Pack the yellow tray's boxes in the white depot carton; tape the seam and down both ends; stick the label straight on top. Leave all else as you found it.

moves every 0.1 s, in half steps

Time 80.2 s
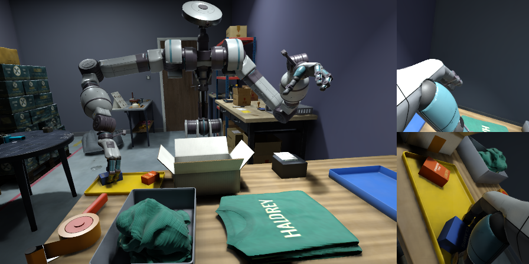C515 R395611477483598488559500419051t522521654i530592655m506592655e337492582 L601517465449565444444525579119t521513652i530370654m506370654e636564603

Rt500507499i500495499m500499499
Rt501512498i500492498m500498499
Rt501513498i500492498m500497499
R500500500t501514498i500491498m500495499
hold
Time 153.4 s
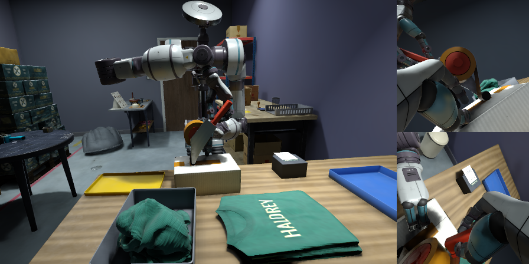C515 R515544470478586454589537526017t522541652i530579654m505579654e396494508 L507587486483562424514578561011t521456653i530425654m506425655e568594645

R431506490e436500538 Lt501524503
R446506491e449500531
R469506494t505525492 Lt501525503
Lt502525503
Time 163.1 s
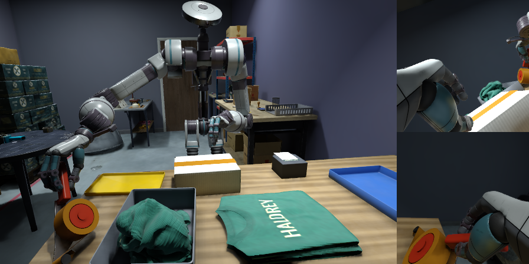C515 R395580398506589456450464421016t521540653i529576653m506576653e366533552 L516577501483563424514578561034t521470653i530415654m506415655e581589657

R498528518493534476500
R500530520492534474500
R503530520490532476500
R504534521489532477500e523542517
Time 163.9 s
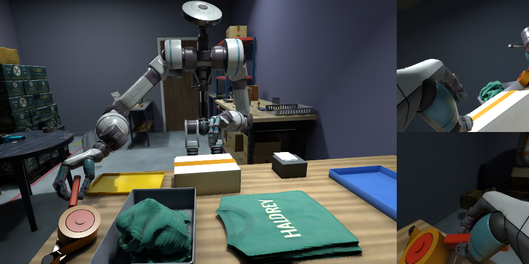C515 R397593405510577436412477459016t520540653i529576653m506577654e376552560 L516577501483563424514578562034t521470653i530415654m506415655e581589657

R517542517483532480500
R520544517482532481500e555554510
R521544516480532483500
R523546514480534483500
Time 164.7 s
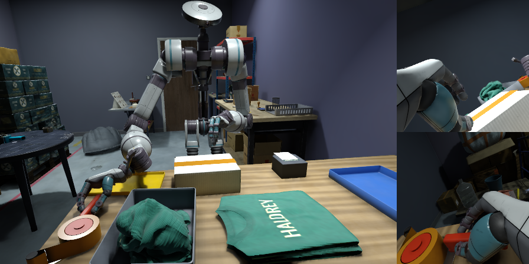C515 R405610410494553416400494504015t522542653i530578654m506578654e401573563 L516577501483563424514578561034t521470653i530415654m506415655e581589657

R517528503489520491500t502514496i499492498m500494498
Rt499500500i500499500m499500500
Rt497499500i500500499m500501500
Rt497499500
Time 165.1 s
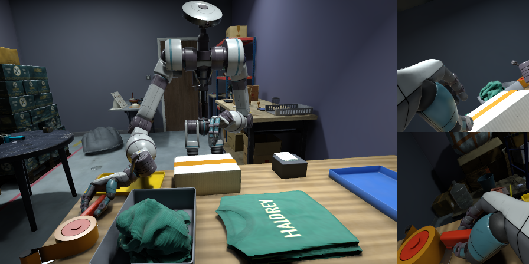C515 R406612410490551414401497511019t522539654i530579654m506578654e407576562 L516577501483563424514578562034t521470653i530415654m506415655e581589657

Rt498500499i500500499m500501500
Rt499500499i500501500m500502500
Rt499496500i500505501m500506501
Rt499493500i500507501m499507501
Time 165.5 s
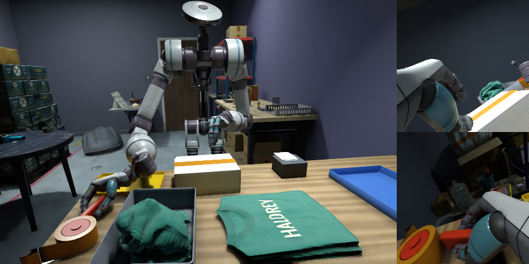C515 R407612410490551414401497511024t521536653i530582654m507580653e407576562 L516577501483563424514578561034t521470653i530415654m506415655e581589657

Rt500494500m499508501
Rt500497500i500502500m499507501
Ri500499500
Rt500501500i500497500m499505502
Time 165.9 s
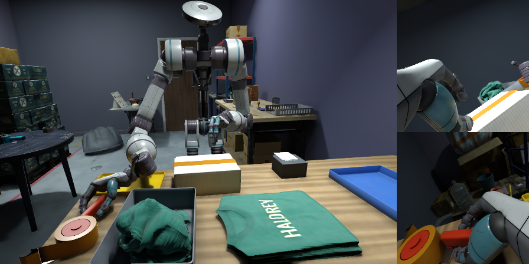C515 R407612410490551414401498511032t521532653i530585654m506585654e407576562 L516577501483563424514578561034t521470653i530415654m506415655e581589657

Rm499504502
hold
R499504499m499503502
R499500499t500497500i500503500m499506501 L504500499501502499500
R497478497t500495500i500505500m499509501 L527500493506502497500
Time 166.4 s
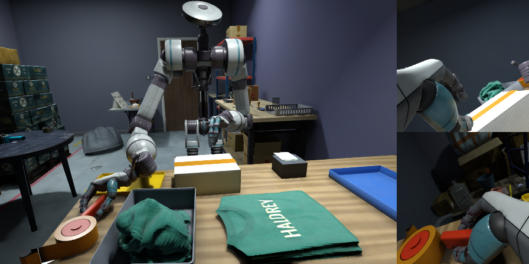C515 R407612410490551414401498511032t521532653i530584654m505586655e407576562 L516577501483563424514577562034t521470653i530415654m506415655e582589657

R497452494501498501500 L557500486510502496500
R501426493508494503500m500501500e472482494 L589496479511500494500
R503422497517490506500t500503500i500499500m501497499e463476491 L609494480510498496500
R504438501525484509500t500504500i500496500m501493499e458472491 L619492484507494499500
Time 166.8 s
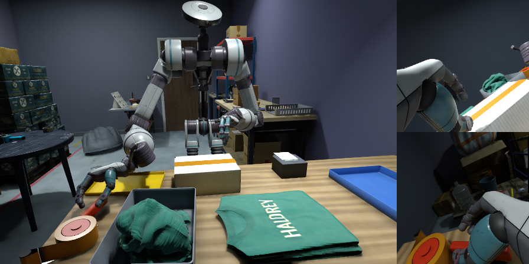C515 R407600409491555417400495507040t521529653i530588654m505592655e403573561 L532577498485569429517573566034t521470653i530415654m506415655e602584650

R504466504531480509500i500496500e459472493 L619496492504490501500
R503482506535478510500t500502500i500497500m500495500 L619500504499486501500
R504484504535478510500t500499500i500501500m500501500 L619506512496484501500
R506486506535476510500t501504499i500497499m500499499 L617514522496482501500
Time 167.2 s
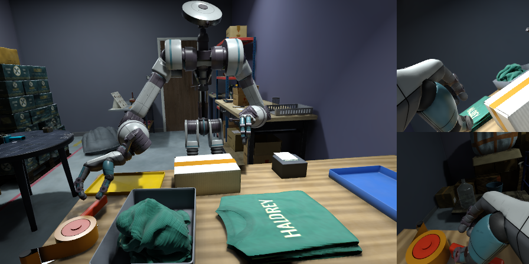C515 R408595411497572431401488492032t521532653i530584654m506586654e396567559 L556576498490569428511573568034t521470653i530415654m506415655e613577657

R508486506534476509500t501500500i500499500m500498500 L614520530494482500500
R507484504534476509500t500501500m500499500 L613524540494480500500
R510484504532476510500t500507499i500497500m500498500e470464479 L610526546493480499500
R511486509531474509500t501514497i500491498m500496499 L606526553493478499500
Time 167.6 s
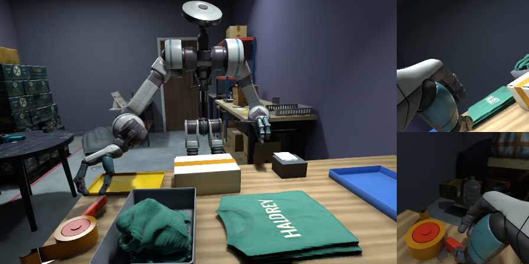C515 R410593413502586449405486472028t522535653i530582654m506585654e390561555 L579580505498566425502575566034t521470653i530415654m506415655e608573674

R515486510532472507500t500498500i500501500m500499500 L601530557493478499500
R517488511531470506500m500499501 L596536557493478499500
R520484511530468504500t499491502 L583544550493482499500
R521486516528468503500 L555550533496486499500
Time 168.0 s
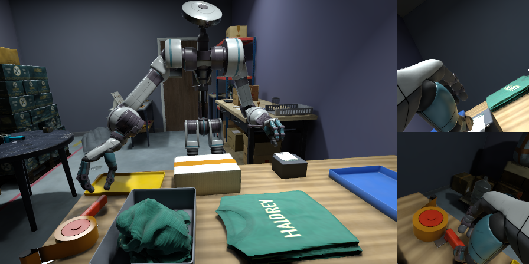C515 R413591416506595469413489451028t521534653i530583654m506583655e385555552 L598586516508562422494578562034t521470653i530415654m506415655e592572688

R524484516527466502500 L527552516
R524486516524466502500 L507534504
R525488517523466500500 L500516500
R527486519523464500500e477470489
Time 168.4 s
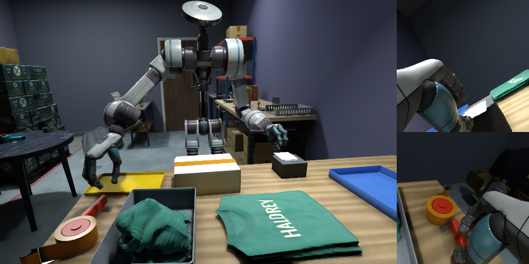C515 R418588420509599487427498431030t521533653i530583654m506583655e382550550 L602593518510562422493579561034t521470653i530415654m506415655e584574689

R525484520521464499500
R525484520520462497500
R528484520518462499500
R527484521517462497500
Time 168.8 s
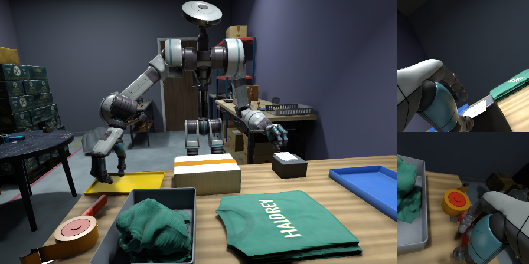C515 R424585425511599503447508415030t521533653i530583654m506583655e378545548 L602593518511562422492579561034t521470653i530415654m506415655e584574689

R527484521514462497500
R527482521513460496500
R527482521513460496500
R527484524511460494500
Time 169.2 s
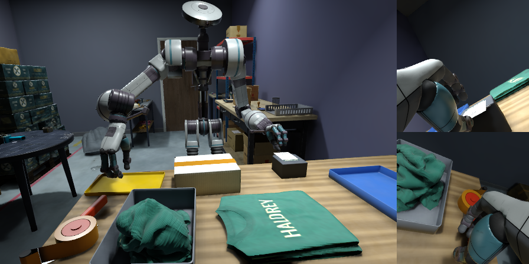C515 R429582430509598515472518406030t521533653i530583654m506583655e376542547 L602593518511562422492579561034t521470653i530415654m506415655e584574689

R527484524510460496500
R527484524507458496500
R525484523506458494500
R524486524506458494500
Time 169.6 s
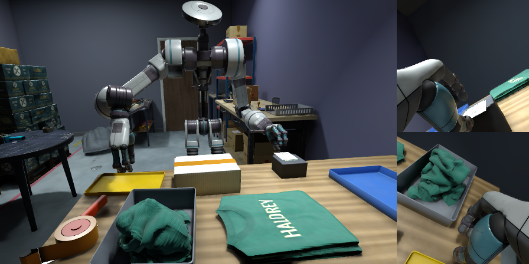C515 R435578435506597523501523403030t521533653i530583654m506583655e374539547 L602593517511562422492579561034t521470653i530415654m506415655e584574689

R524486524504460493500
R524486524503460494500
R525486526501460493500
R524486524500458492500
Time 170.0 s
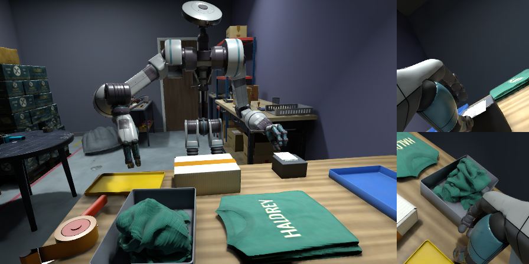C515 R439575440502597526529524407030t521533653i530583654m506583655e372537547 L602593517511562422492579561034t521470653i530415654m506415655e584574689

R522486526499458493500
R520486526497460491500
R520486526497460491500
R518486524496460490500
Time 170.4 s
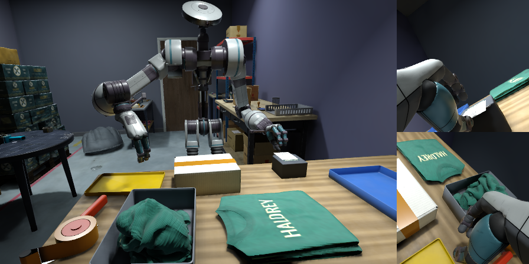C515 R444573445500597524555520419030t521533653i530583654m506583655e371537548 L602593517511562422492579561034t521470653i530415654m506415655e584574689

R521486524494460491500
R521488524493460490500
R520488526493460490500
R518488524492462489500
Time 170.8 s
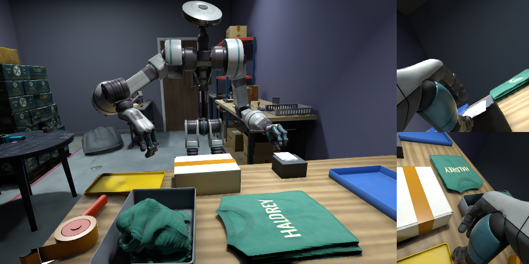C515 R448570450500598519577512437030t521533653i530583654m506583655e370537549 L602593517511562422492579561034t521470653i530415654m506415655e584574689

R518486524490462490500
R518486524489462489500
R517486526487462487500
R515488524487462487500
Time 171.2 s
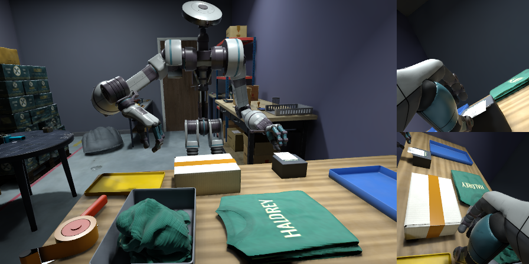C515 R451567454503599511591502459030t521533653i530583654m506583655e369537551 L602593517511562422492579561034t521470653i530415654m506415655e584574689

R515490524487462487500
R517488523487462487500e500502503
R517488523489464489500
R515488521490466490500
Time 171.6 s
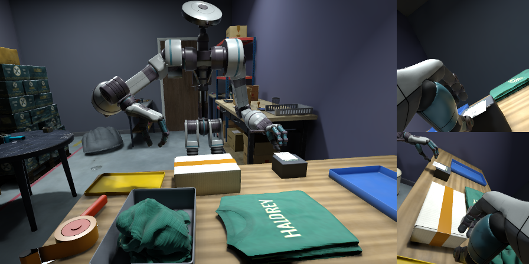C515 R455565459510599503598491484030t521533653i530583654m506583655e369538552 L602593517511562422492579561034t521470653i530415654m506415655e584574689

R513492518490472490500
R507496510494482494500
hold
hold
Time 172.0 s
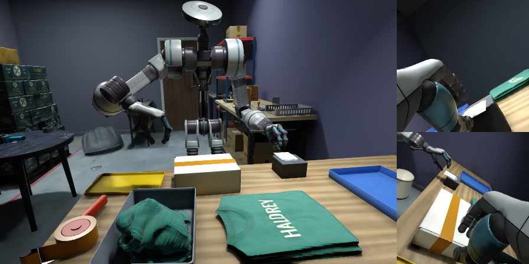C515 R457563461514599500599486499030t521533653i530583654m506583655e370539551 L602593518511562422492579561034t521470653i530415654m506415655e584574689

hold
hold
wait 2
R500498503
hold
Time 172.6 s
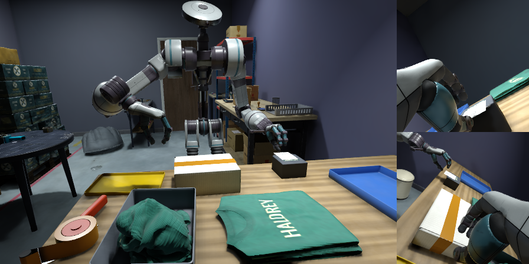C515 R457563461513599500599487499030t521533653i530583654m506583655e370539551 L602593517511562422492579561034t521470653i530415654m506415655e584574689

hold
hold
L504514487
L507526476
L509526466
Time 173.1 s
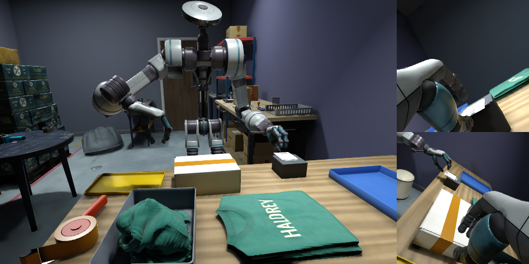C515 R457563461513599500599487498030t521533653i530583654m506583655e370539552 L602596515511562422493579561034t521470653i530415654m506415655e584575686

L507518465
L506508463
L504504470t500498500i500501500m500502500
L502498482t500495500i500504500m500505500
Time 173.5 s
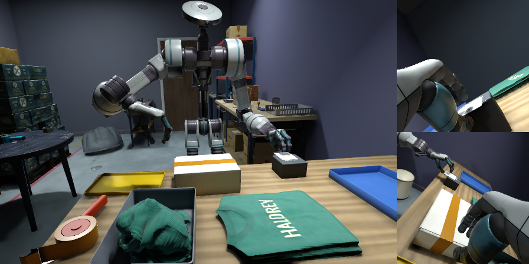C515 R457563461513599500599487498030t521533653i530583654m506583655e370539552 L603598508511562422492579561033t522469653i530415654m506415655e586579680

L500498497t500495500m500505500
Lt500495500i500505500m500505500
L500496506t500495500i500505500m500505500
L499496504t500496500i500505500m500505500
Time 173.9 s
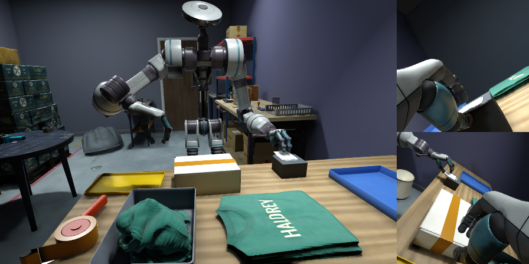C515 R457563461513599500599487498030t521533653i530583654m506583655e370539552 L604598508511562422492579561021t522463653i530421655m506422655e586579679

L499498504t500496500i500505500m500505500
L499498504t500495500i500505500m500505500
L500496506t500495500i500505500m500505500
L500496506t500495500i500505500m500505500
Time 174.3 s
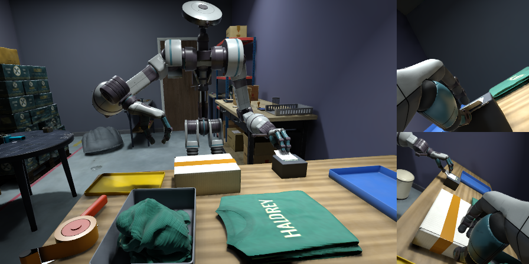C515 R457563461513599500599487498030t521533653i530583654m506583655e370539552 L603597509511562422492579561009t522458654i530427655m506428655e586578680

Lt499495500i500505500m500505500
L500496503t499495500i500505500m500506500
Lt500495500i500505500
L500494500t500498499i500501499m500501499
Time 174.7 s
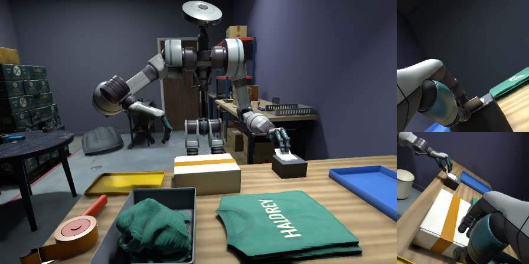C515 R457563461513599500599487498030t521533653i530583654m506583655e370539552 L603596510511562422492579561000t521453654i530433655m506434655e586578681

L500496500t501494497i500503498m500502498
L500496500t501489496i500506497m500503498
Lt502486496i500509497m500504498
Lt501487496
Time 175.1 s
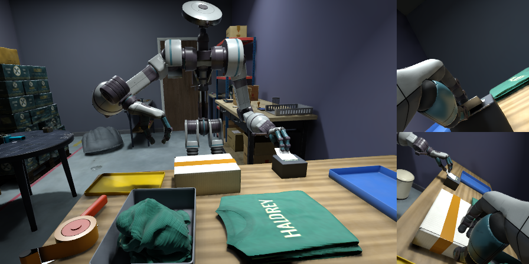C515 R457563461513599500599487498030t521533653i530583654m506583655e370539552 L603596510511562422492579561000t521451653i530434654m506434654e587578681

Lm500505498
hold
R506512500 L500492497
R514532497501500499500 L500476492500502500500
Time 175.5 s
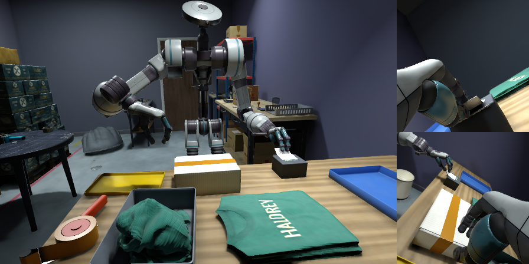C515 R457564461513599500599487498030t521533653i530583654m506583655e370539552 L603595509511562422492579561000t521450653i530434654m506435654e587578681

R527556493503500497500 L500460489
R535576490504500496500 L500448489m501503498
R537574489501500499500 L496436490501500501500t501492497i499506497m501502499
R531556489497500503500 L486420489t500494498i499505498m500502499e555484488
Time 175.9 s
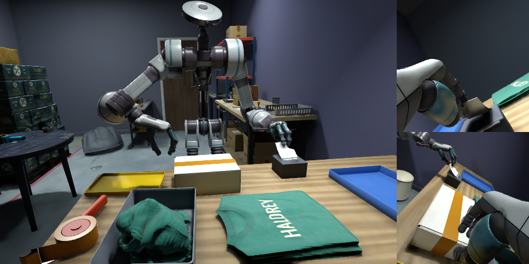C515 R463577460515599503599485498030t521533653i530583654m506583655e376546551 L603586507510562422492578562000t522450652i530435654m506435654e595576680

R521528490494500503500 L465416476501498504500e544498471
L437430456501496507500e515524444
L416446440501496510500e489544418
L404450434501496510500e472550406
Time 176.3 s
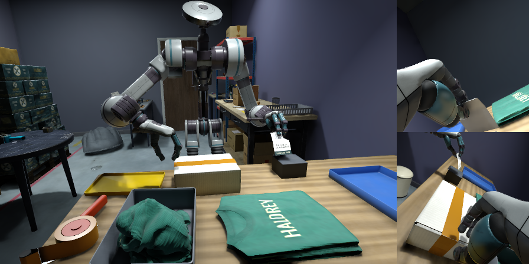C515 R466581459514599501599486499030t521533653i530583654m506583655e378547550 L593572500509563423488577562000t521450653i530435654m505435654e600579669

L401454437503498509500t501492498i500506498e462550405
R500498500499500501500 L399456443503498509500t501490497i500507498e450548403
L399466448504500507500t501489496i500508497m501504498e441544406
L396464451503500506500e434540408
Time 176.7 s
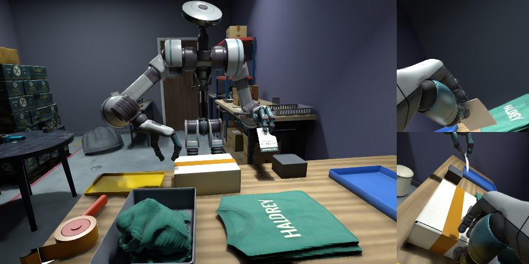C515 R466581459513599500599487499030t521533653i530583654m506583655e378547550 L572563488507565425482575563000t521450653i530435654m506435654e590589650

L391466453503502506500t501488496i499508497m501505498e427534412
L389470455503502506500t501490496i499507497m500504498e441524412
L387472457t501488496i499508497m500505498e481512407
L386478461503504503500t501490496i500507497m500504498e496504405
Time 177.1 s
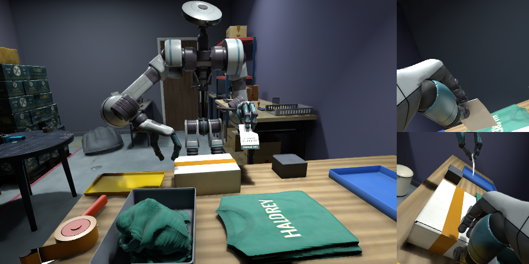C515 R466581458513599500599487499030t521533653i530583654m506583655e378547550 L550557479504567426480574565000t521450652i529435654m506435654e579594632

L386484467503504500500t501488496i500508497e506500404
L383488469501504499500e503498404
L381498477499504496500e503496412
L377510484497504494500e508492417
